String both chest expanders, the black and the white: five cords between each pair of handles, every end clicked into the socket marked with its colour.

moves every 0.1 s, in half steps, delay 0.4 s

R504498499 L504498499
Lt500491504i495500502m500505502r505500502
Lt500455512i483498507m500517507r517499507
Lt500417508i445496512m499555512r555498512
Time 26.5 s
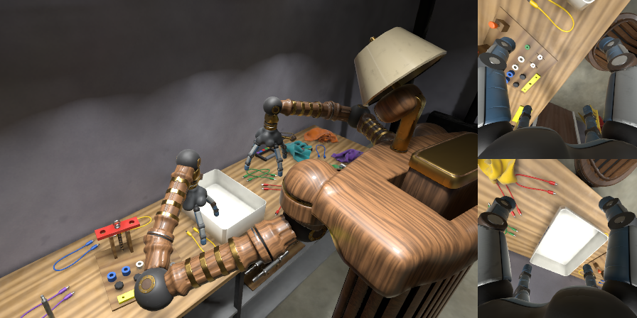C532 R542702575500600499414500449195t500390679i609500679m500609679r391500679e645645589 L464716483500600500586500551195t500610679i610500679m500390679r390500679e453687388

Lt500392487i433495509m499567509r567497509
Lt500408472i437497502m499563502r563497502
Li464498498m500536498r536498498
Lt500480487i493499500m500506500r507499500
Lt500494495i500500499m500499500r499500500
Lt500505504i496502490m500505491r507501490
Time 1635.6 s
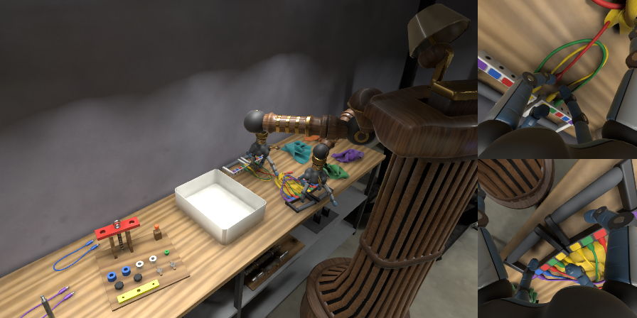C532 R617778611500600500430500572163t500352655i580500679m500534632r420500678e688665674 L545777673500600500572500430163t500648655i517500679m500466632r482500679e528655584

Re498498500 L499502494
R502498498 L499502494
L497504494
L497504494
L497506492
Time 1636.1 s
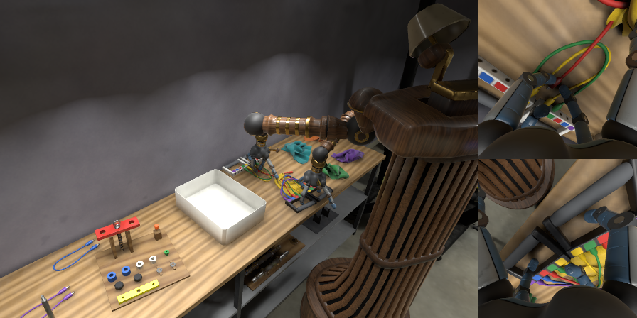C532 R617781611500600500430500572163t500352655i580500679m500535632r420500679e688667673 L544781672500600500572500430163t500648655i517500679m500466632r482500679e528657583

hold
hold
hold
hold
hold
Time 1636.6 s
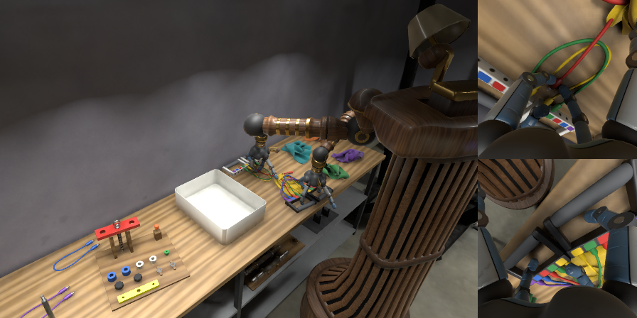C532 R617781611500600500430500572163t500352655i580500679m500534632r420500679e688667673 L544781672501600500572500430163t500648655i517500678m500466632r482500679e528658582

hold
hold
Lr503500500
hold
hold
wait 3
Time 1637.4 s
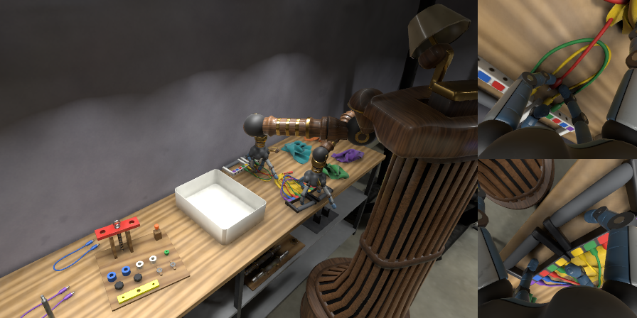C532 R617781611500600500430500572163t500352655i580500679m500534632r420500678e688667673 L544781672501600501572500430163t500648655i517500678m500466632r483500679e528658582

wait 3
L501500496e504500514
L501496496e501492508
L502494498
L504494499
L504498501
L504504501500502500500
L504506499
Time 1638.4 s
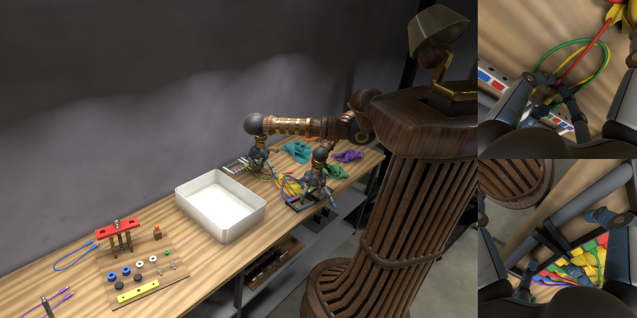C532 R617782611500600500430500572163t500352655i580500679m500534632r420500679e688667673 L544781671500600500572500430163t500648655i518500679m500466632r485500679e527657582

hold
L502504498r500499500
hold
L502504498i503500502
Li505500503r501499500
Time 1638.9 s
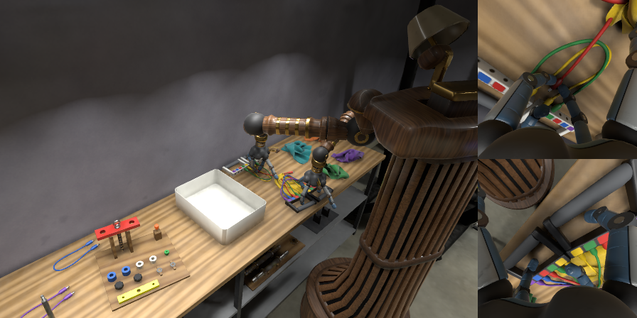C532 R617781611500600500430500572163t500352655i580500679m500534632r420500678e688667673 L544781672501600500571500430163t500648655i516500678m500466632r485500679e528657583

Li507500504
Lr502499500
Li508500505r502500500
Li509500505r502501500
Li510500505r502501499
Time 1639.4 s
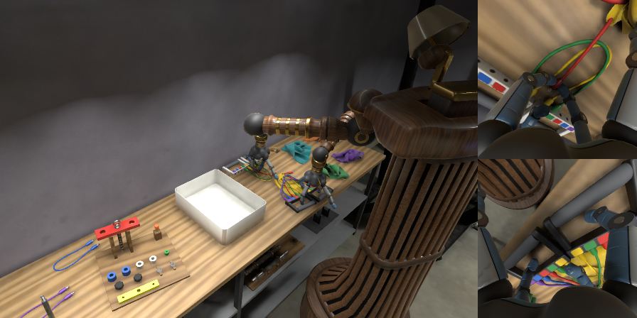C532 R617781611500600500430500572163t500352655i580500679m500535632r420500678e688667673 L544781672501600500571500430163t500648655i515500678m500466632r485500679e528658583

Li511500505
Li512500505r501501498
L504500497i513499505r499501498
L504494497i514499505r498501499
L502494498i507500503r498500500
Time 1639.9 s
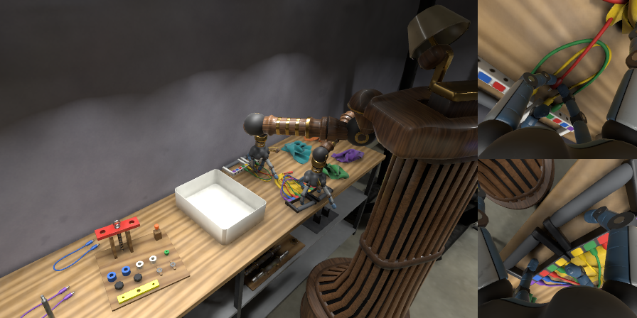C532 R617781611500600500430500572163t500352655i580500679m500534632r420500679e688667673 L544781672501600500571500430163t500648655i516500679m500466632r486500680e528657583

L497496496i499500499r499499501
L497498492i495500498r500499501
L497500492i494500498
L499502496
L502504498i498500499
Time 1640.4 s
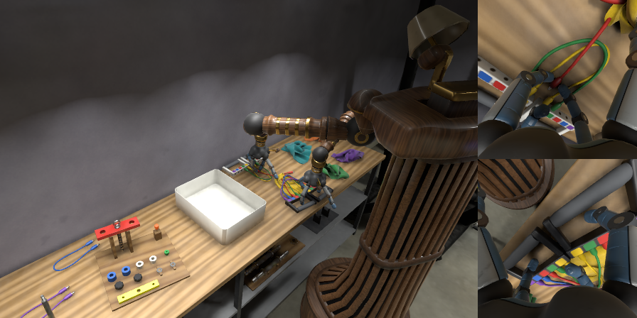C532 R617781611500600500430500572163t500352655i580500679m500534632r420500678e688667673 L544780671501600500571499430163t500648655i523500681m500466632r485501678e527657582

L502506498i498500499
L502504498
hold
Lr500500501
hold
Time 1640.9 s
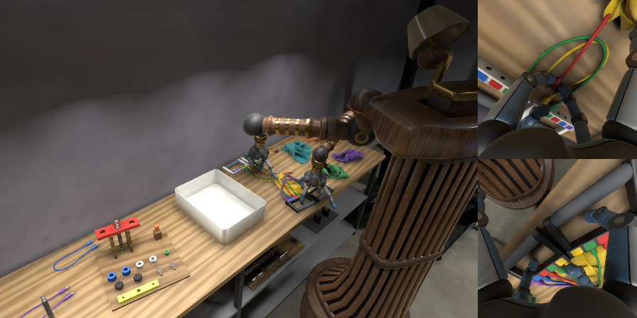C532 R617781611500600500430500572163t500352655i580500679m500534632r420500678e688667673 L543781670501600500571500430163t500648655i518500679m500466632r485500678e527657582

Lr499500502
Li499499500
Lr498501502
Lr497501501
Lr496501501
